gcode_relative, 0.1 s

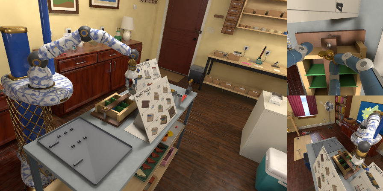R 518 376 983, 0 0 -100, 87 -49 0, 28, tips 0 -51 147, 7 3 146, -8 2 146. Base. Camera 1133 -594 1549, -40 79 -47, 85 51 13

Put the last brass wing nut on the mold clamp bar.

G91 G1 X-1.2 Y0.6 Z-2.0 A-0.1 B0.5 C0.0 S34.7
